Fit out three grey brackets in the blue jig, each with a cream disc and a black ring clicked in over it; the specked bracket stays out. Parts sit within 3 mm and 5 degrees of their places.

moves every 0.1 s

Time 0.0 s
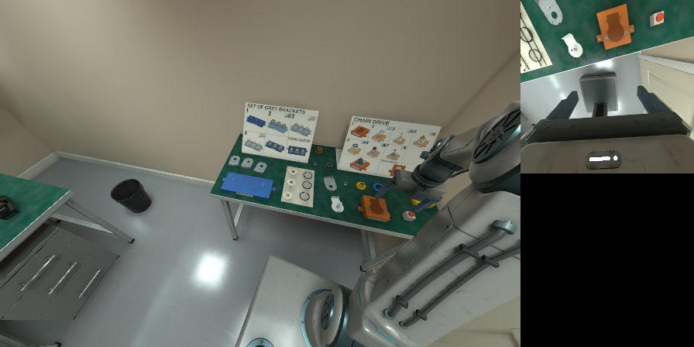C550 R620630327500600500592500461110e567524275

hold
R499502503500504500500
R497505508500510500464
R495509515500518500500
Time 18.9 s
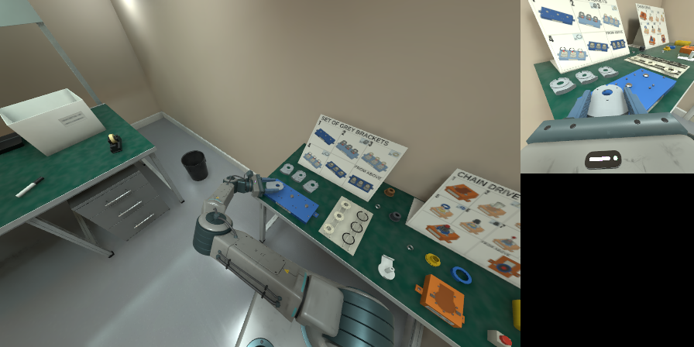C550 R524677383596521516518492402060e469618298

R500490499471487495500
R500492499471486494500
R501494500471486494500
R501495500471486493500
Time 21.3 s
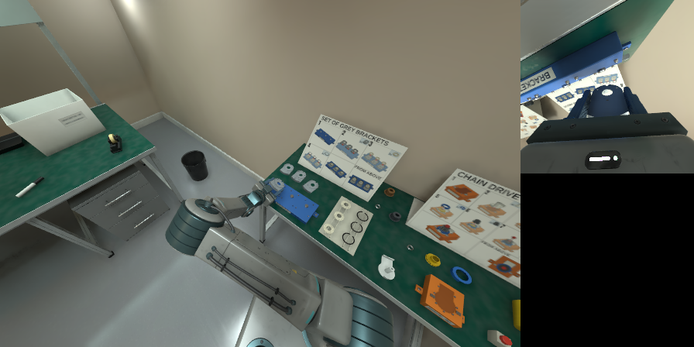C550 R525674382566526571434475571060e468589289

R500509500487490484500
R500511500491494489500
R500509500495497494500
R501505500497499497500
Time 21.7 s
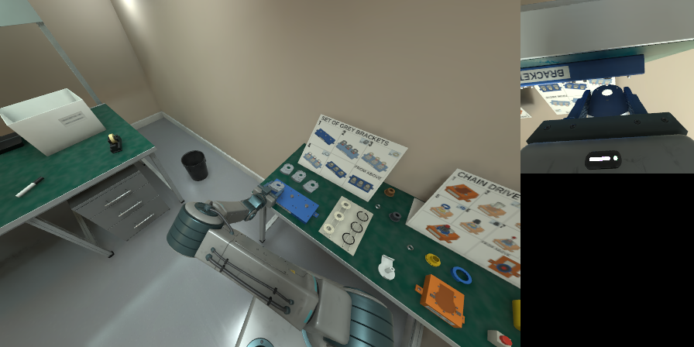C550 R525678382563525573425499566060e467593289

hold
R500501500
hold
hold
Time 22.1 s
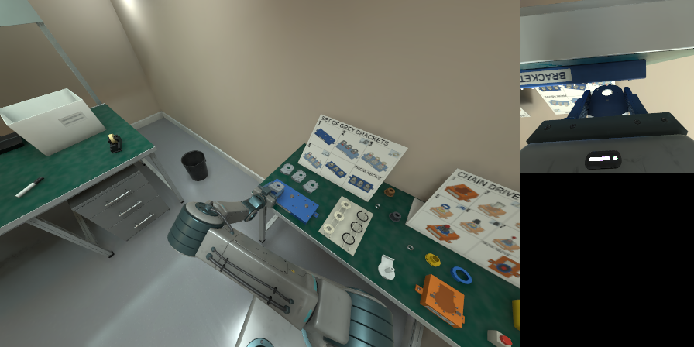C550 R525678382563526573424500565060e467593290

hold
R499502501
R498505502
R499506502
R499506501
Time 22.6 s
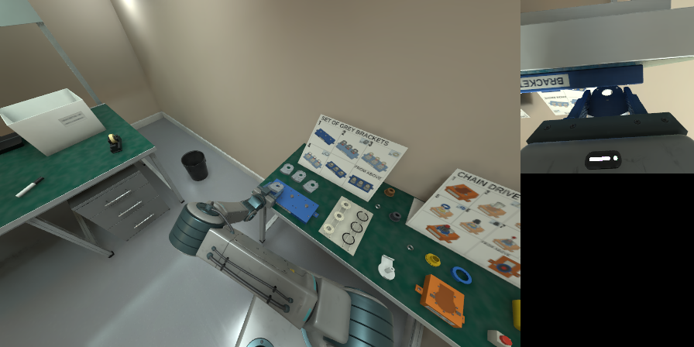C550 R524680382563526573424500565060e467595291

R500505500
R500503500
hold
hold
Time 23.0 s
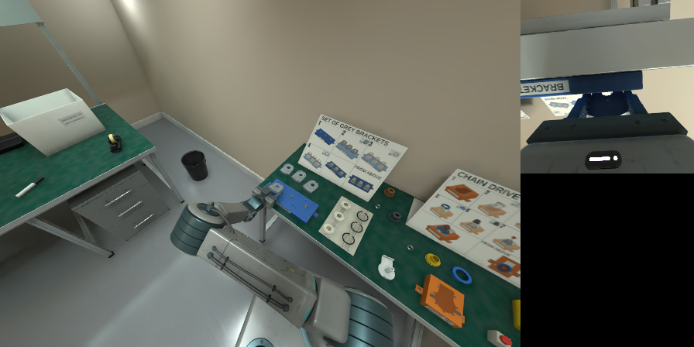C550 R524681383563526573424500565060e467596291

R500500500500500500514
hold
hold
hold
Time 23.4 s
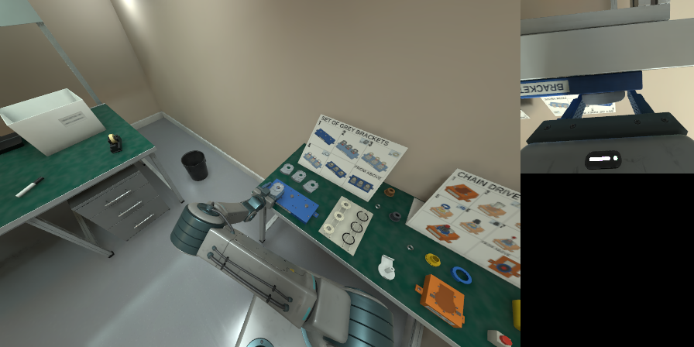C550 R524681383563526573424500565074e467596291

hold
hold
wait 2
R500492500498501506500
R500484500497503513500e509464499
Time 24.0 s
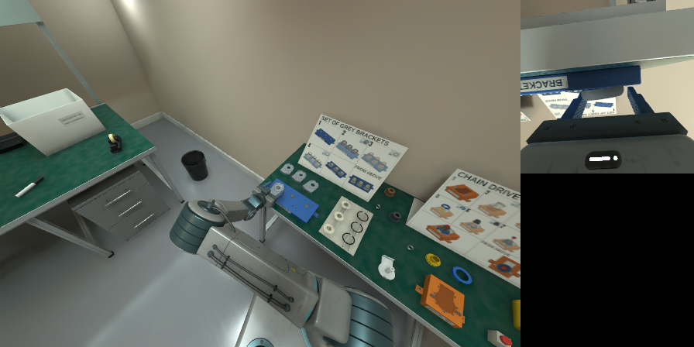C550 R524679383562531572425497566074e468594291

R501481500499506522500e515456502
R501485501502510528500e520456505
R501489502505515532500
R502493501507518533500
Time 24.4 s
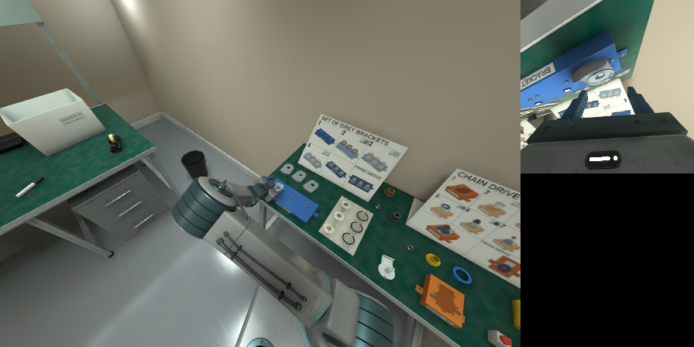C550 R525673383556553564446465576074e476575293

R501496501508520533500
R501497501507522532500
R501496501506524530500
R501496501505525529500
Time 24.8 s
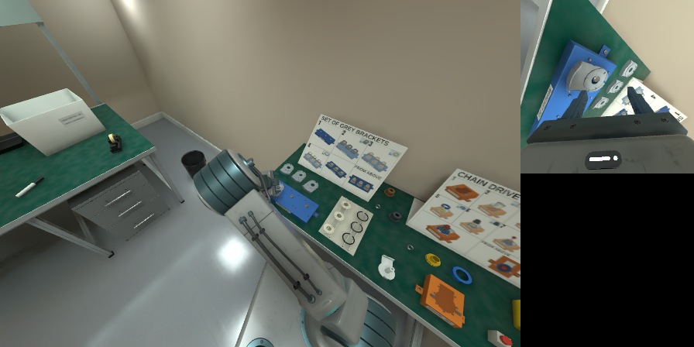C550 R525672383547570553495442581074e488563298

R501496500504526529500
R501496500503527528500
R501497501502529526500
R501499501502531524500
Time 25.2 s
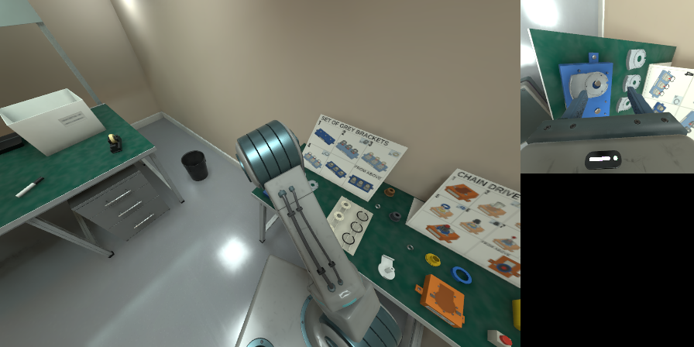C550 R526671384535585540550447568074e506553306

R501501501501532523500
R501502500500532522500
R501503501499533521500
R501505500497534519500
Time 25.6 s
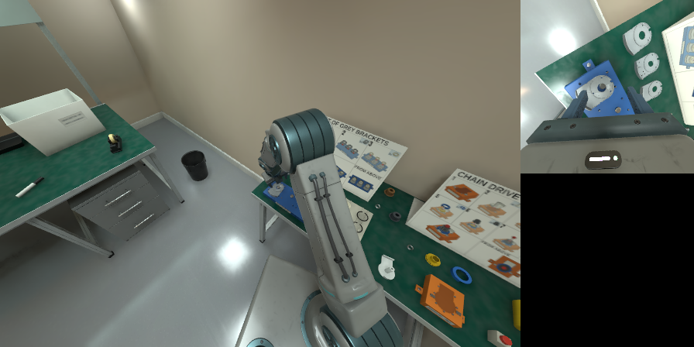C550 R526672384523594526589469533074e520550312

R501506501496534517500
R502505501496535516500
R501504500495536515500
R501505500493536514500
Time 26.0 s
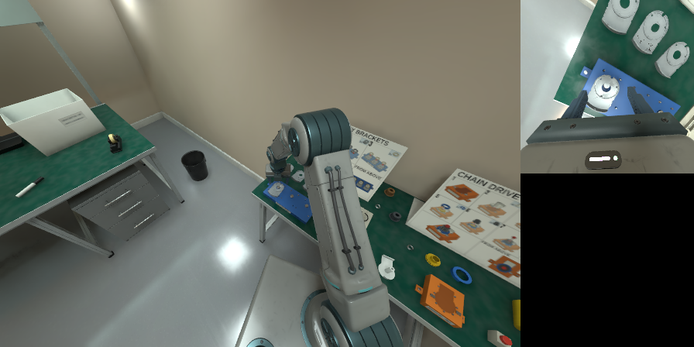C550 R527674384510599511598492483074e530552318

R501506501493535511500
R502506501493533509500
R500506500495525506500
R501507500498516503500
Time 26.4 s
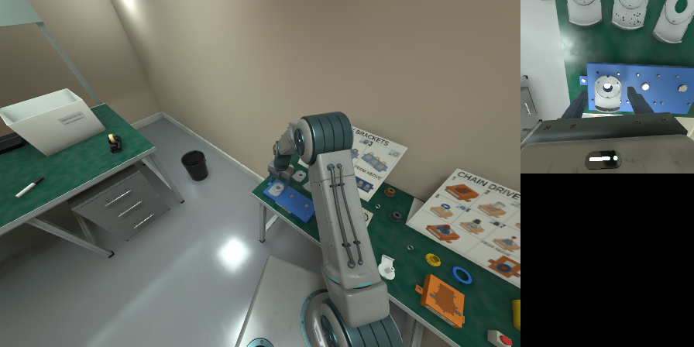C550 R527677384501600500584500446074e534556322

R500505500499509501500
R500503499500504500500
hold
hold
